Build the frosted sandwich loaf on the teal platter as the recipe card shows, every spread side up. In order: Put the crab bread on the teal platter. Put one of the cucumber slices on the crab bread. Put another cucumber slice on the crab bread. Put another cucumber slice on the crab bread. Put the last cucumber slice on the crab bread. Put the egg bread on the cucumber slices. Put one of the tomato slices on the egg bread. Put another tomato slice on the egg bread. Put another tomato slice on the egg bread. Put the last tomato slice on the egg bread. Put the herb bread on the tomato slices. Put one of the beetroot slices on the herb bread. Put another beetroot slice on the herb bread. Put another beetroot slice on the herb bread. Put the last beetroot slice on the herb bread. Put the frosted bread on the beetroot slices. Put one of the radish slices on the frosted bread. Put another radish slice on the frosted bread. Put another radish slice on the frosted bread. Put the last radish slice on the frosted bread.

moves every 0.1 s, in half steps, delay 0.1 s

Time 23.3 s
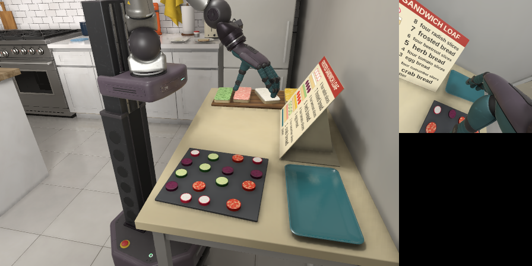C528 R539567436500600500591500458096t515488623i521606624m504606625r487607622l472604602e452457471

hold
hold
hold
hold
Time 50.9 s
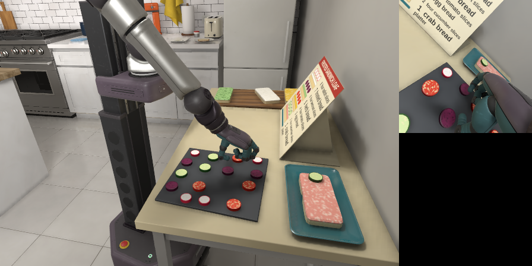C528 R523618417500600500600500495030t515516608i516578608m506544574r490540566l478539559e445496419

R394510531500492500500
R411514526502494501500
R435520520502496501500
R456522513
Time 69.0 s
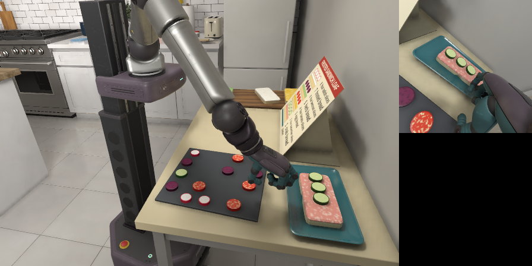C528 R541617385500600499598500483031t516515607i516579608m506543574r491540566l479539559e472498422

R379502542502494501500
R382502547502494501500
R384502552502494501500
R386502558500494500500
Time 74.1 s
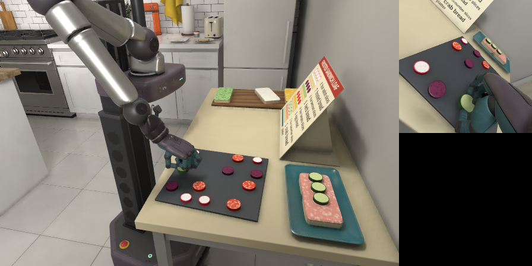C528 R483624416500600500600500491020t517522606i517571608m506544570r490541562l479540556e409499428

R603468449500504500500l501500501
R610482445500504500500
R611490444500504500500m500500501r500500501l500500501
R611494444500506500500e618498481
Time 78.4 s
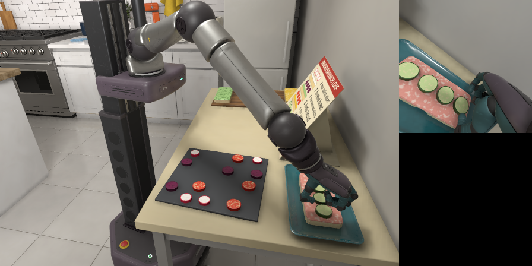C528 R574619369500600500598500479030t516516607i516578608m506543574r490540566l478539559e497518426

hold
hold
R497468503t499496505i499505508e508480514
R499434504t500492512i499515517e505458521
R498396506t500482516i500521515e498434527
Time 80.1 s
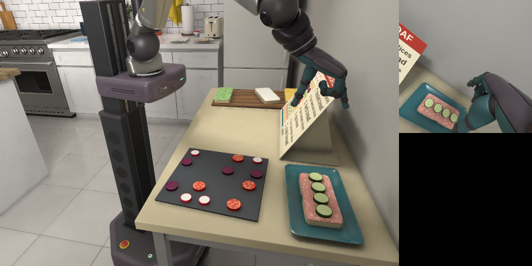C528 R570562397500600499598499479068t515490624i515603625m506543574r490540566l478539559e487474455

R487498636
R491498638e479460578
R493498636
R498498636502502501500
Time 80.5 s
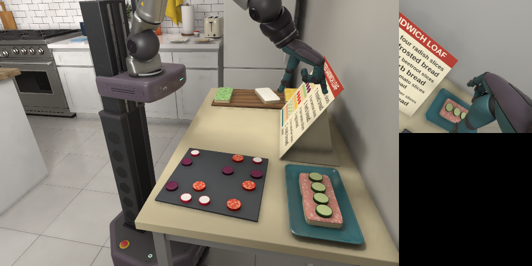C528 R568562418500600499598500479068t515490624i515603625m506543574r490540566l478539559e481465468

R499500634
R503500634
R506500633
R509498634
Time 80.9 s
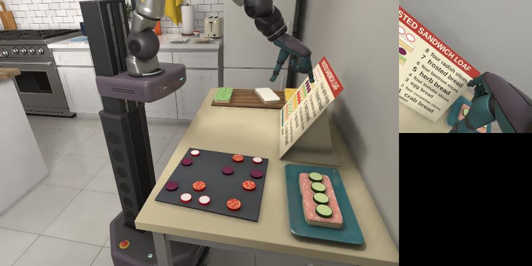C528 R569562443500600500598500478068t515490624i515603625m506543574r490540566l478539559e477460481

R514498633
R518498633
R520498634
R523498633
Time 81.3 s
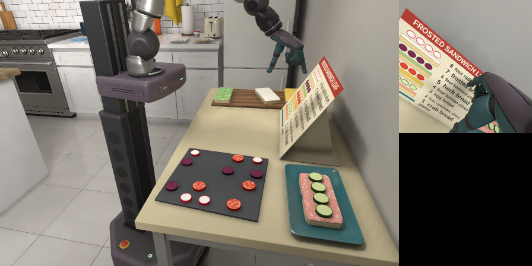C528 R571562467500600500598500478068t515490624i515603625m506543574r490540566l478539559e476458493

R526498634
R530498631
R534498630
R537498629
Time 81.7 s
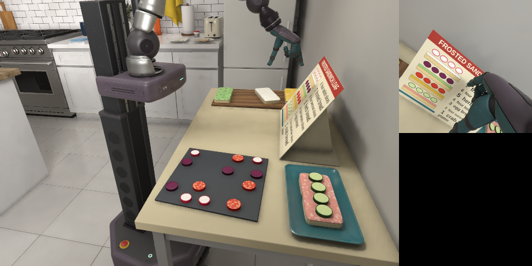C528 R577562494500600500598500478068t515490624i515603625m506543574r490540566l478539559e477460507

R539498628500500500500
R542498627e521538587
R544498626
R549498625
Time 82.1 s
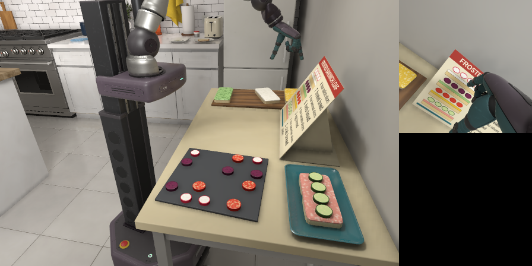C528 R585562518499600500598501478068t515490624i515603625m506543574r490540566l478539559e481465522

R552498622
R555498619
R557500620
R560500619
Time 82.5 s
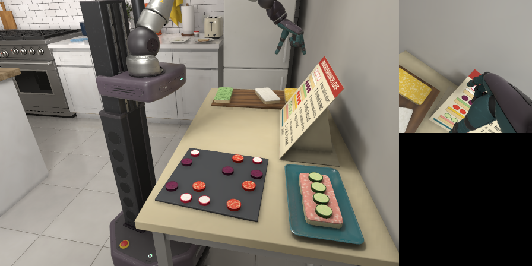C528 R596562540499600500598501478068t515490624i515603625m506543574r490540566l478539559e486474535

R561506615
R560526606
R556554596
R545584579
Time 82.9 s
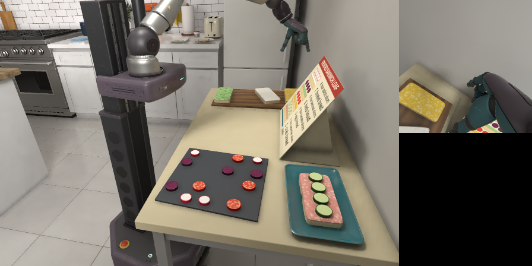C528 R607565561499600499598501478068t515490624i515603625m506543574r490540566l478539559e495487544

R533604560
R523620541
R515626529
R510628519
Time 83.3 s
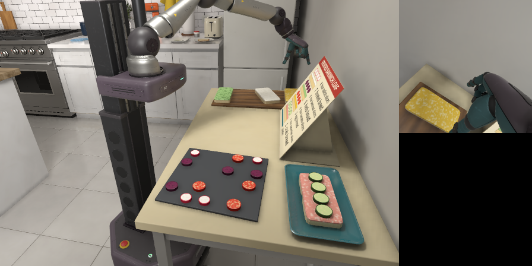C528 R614581571499600499598501478068t515490624i515603625m506543574r490540566l478539559e504504550

R506626513
R502614507
R499598504
R497574501
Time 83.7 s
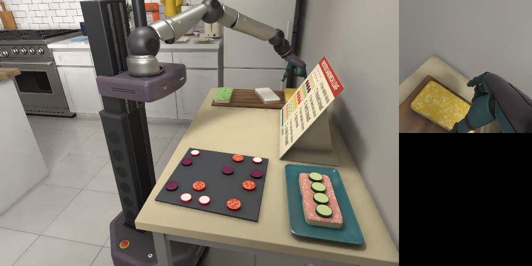C528 R616607574499600500598501478068t515490624i515603625m506543574r490540566l478539559e509519552

R498554499
R498530499
hold
hold
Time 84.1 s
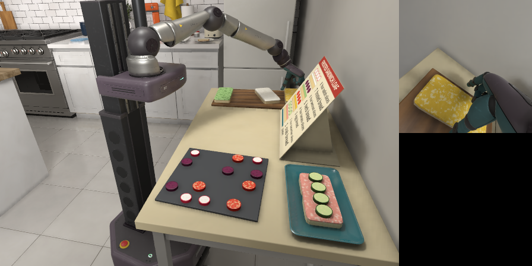C528 R616616574499600500598501478068t515490624i515603625m506543574r490540566l478539559e511527553

hold
hold
hold
R497496497
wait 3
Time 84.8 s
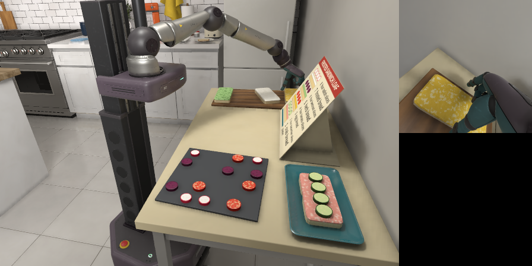C528 R616616574500600500598500478068t515490624i515603625m506543574r490540566l478539559e511527553

R497512497500502500500
R498528495
R498538495
R497538497
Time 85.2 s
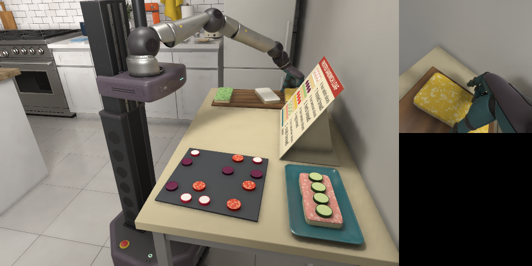C528 R616619574499600500597501477068t515490624i515603625m506543574r490540566l478539559e511529553

R498528499
R496518499
hold
hold
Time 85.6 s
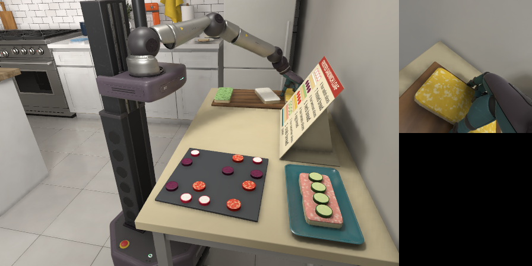C528 R616625573499600500597501477068t515490624i515603625m506543574r490540566l478539559e512533553

hold
Rt500513501i500488501
hold
Ri500489496
Ri500493493
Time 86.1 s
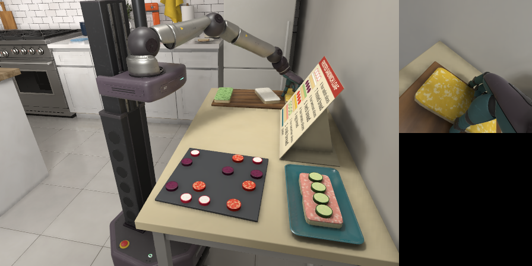C528 R616625573499600500597500477055t515498624i515593626m506543574r490540566l478539559e512533553

Ri500494493
Rt500501497
R498498499t500504495
hold
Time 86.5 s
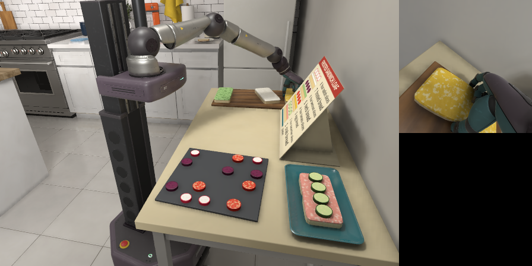C528 R616625573499600500597501477048t515502625i515586619m506543574r490540566l478539559e512533553

Rt500505496i500498500
Rt500502501i500496498m500500499r500500499
Rt500501501l500500499
Ri500497498m500500498
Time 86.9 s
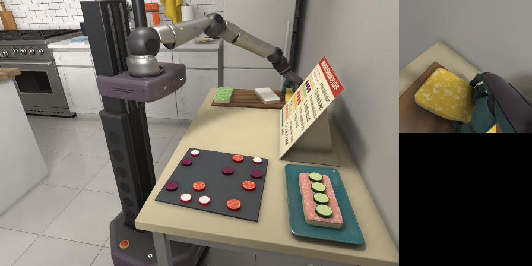C528 R616625574499600500597501477043t515507620i515585617m506543574r490540566l478539559e512534553

Rr500500499
hold
Ri500499499l501500499
hold
R496488499t500502499
R496472499
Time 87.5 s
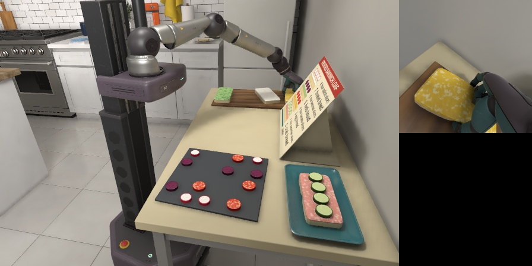C528 R616625574499600500597501477042t515506621i515583615m506543572r490540564l479539558e512534553

R496448499
R496426499i500499499e488456504
R496404499m500500501l500500501e488446504
R497386497
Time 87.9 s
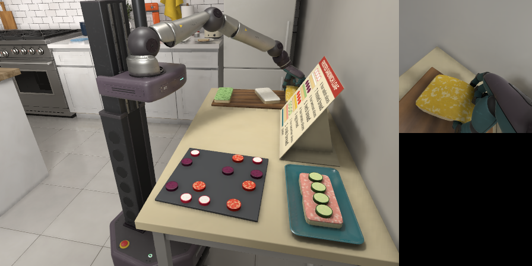C528 R616616573500600500597500477042t515507620i515583615m506543572r491540564l479539558e511528553

R497370497t500501499
R496364494
R492362493
R491364490i500498499
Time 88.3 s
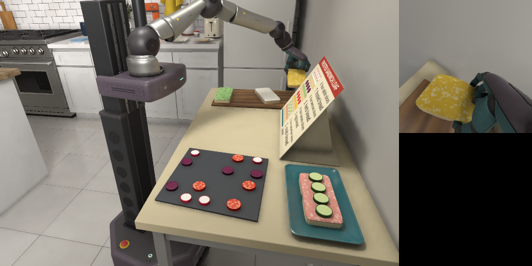C528 R615593573500600500597500477042t515507619i515583614m506543573r490540564l479539558e507514552

R487364484
R484364479r500500501
R480366469
R472372460i500499499
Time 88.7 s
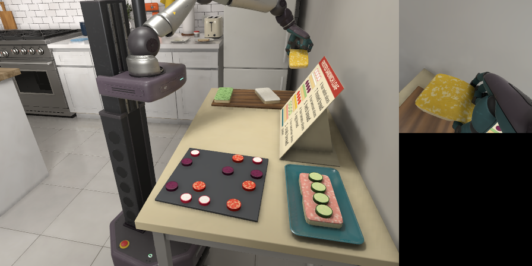C528 R614568570500600500597500477042t515506619i515582614m506543573r491540565l479539559e503500548

R460388442
R446414422t500502499
R436444403
R432472391e436424461
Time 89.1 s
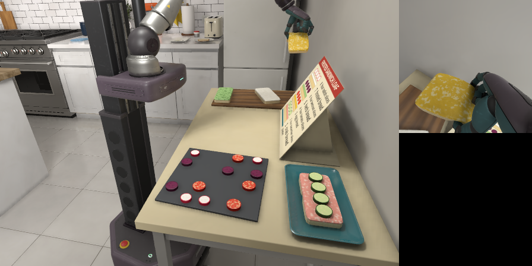C528 R608551561500600500597500477041t515507619i515582613m506543573r491540565l479539559e495485542

R431490384
R432498380
R435498379
R438498376i500498499
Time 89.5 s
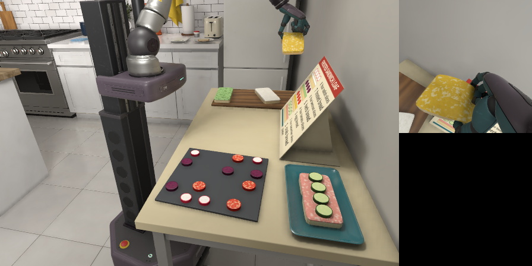C528 R594548538500600500597500477041t515507618i515582613m506543573r491540565l479539559e483472534

R440498375
R445498374
R447498373t500502499
R452498373
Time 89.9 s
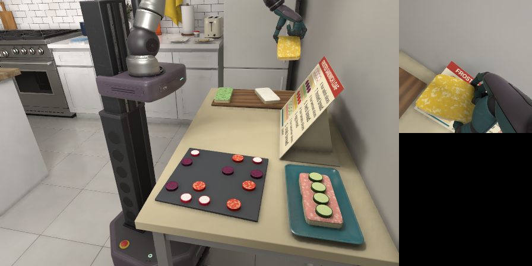C528 R585548519500600500597500477040t515507618i515581612m506543573r491540565l479539559e475463522

R454498372
R460498369i500499499
R464498369500498500500
R469498367
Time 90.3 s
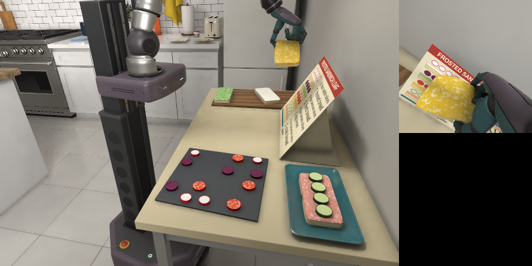C528 R576548492500600500597500477039t515508617i515581612m506543573r491540565l479539559e471458509

R474498366
R476498365e509500460
R481496364
R485498364
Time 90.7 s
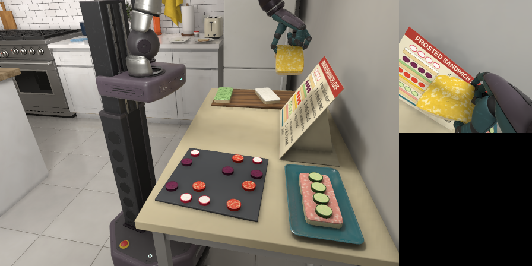C528 R573548471500600500598500478039t515508617i515581612m506543573r491540565l479539559e470457500

R490498364
R492498362
R496498364t500501499
R500498365
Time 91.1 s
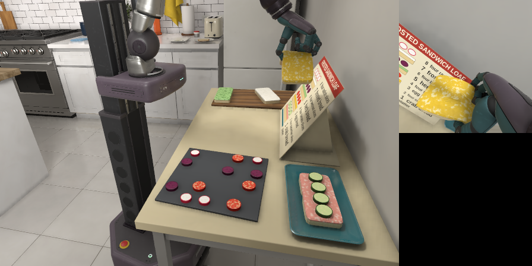C528 R571548443499600500598501478039t515508617i515581612m506543573r491540565l479539559e476458492

R506498365
R509498364i500499499
R512500366e558542430
R516504367e558550426
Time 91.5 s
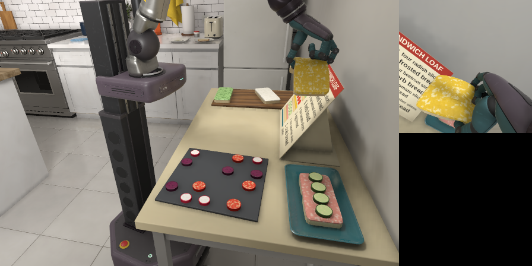C528 R572548419499600500598501478039t515508616i515581611m506543573r491540565l479539559e485463481

R518522374i500498499e558556421
R517550387e552564419
R514582407e546566423
R509606431t500502499e539566429
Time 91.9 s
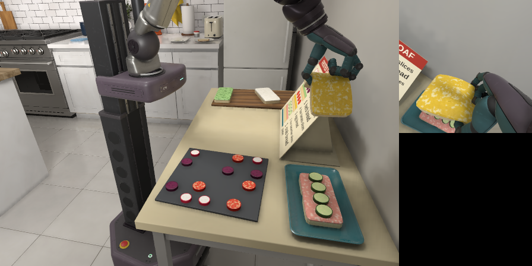C528 R576554397499600500598501478039t515508616i515581610m506543573r491540565l479539559e495473467

R506620451e532562437
R503626465e528562442
R503630475498498499500e526564448
R503630482e524566449
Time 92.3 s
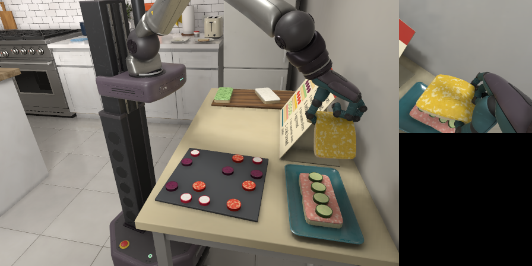C528 R577573388499600501598501478038t515509615i515581610m506543573r491540565l479539559e501484455

R500628487e520566452
R500620494e518564458
R497610497e514560463
R497598501e512556468
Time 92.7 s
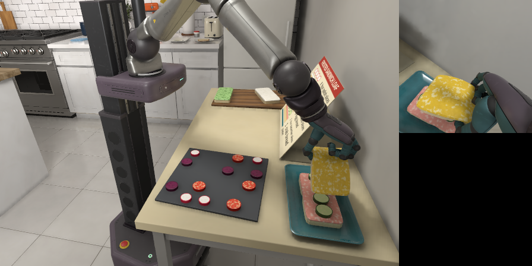C528 R578599385499600500598501479038t515509615i515581610m506543573r491540565l479539559e505496446

R497584501
R499570502
R497556501
R497544501
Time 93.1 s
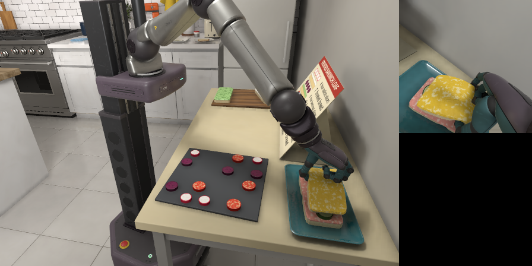C528 R578614385499600500598501479038t515509615i515581610m506543573r491540565l479539559e507505440

R497528501
R499514502
Ri500499499
hold
